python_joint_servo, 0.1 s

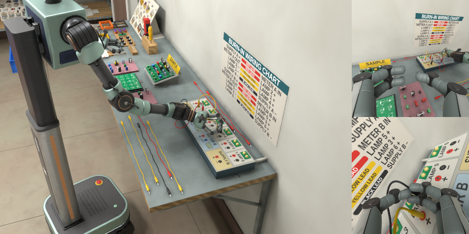R joints 14 12 53 -79 -36 -121, 611 -503 103, 67 -68 -30, -66 -36 -66, 0, tips 0 -7 129, 12 6 131, -12 0 129. L joints -32 21 139 48 -38 60, 423 148 323, 77 -54 -33, -57 -82 0, 18, tips 0 18 130, 12 -17 130, -12 -17 130. Torso joints 870. Base. Camera -381 -1540 1197, 46 67 -59, 82 -57 0
right.servo_j([0.247, 0.201, 0.917, -1.385, -0.623, -2.120])
right.gripper.move(0.000)
right.move_thumb(0.000, -0.007, 0.129)
right.move_index(0.012, 0.006, 0.131)
right.move_middle(-0.012, 0.000, 0.129)
left.servo_j([-0.556, 0.368, 2.422, 0.837, -0.668, 1.041])
left.gripper.move(0.018)
left.move_thumb(0.000, 0.018, 0.130)
left.move_index(0.012, -0.017, 0.130)
left.move_middle(-0.012, -0.017, 0.130)
torso.move(0.870)
base.move(0.000, 0.000, 0.000)

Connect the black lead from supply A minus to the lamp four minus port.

right.servo_j([0.259, 0.198, 0.873, -1.437, -0.616, -2.063])
right.gripper.move(0.001)
right.move_thumb(0.000, 0.001, 0.124)
right.move_index(0.012, -0.002, 0.126)
right.move_middle(-0.012, -0.002, 0.127)
left.gripper.move(0.019)
left.move_thumb(0.000, 0.019, 0.129)
left.move_index(0.012, -0.017, 0.131)
left.move_middle(-0.012, -0.017, 0.131)
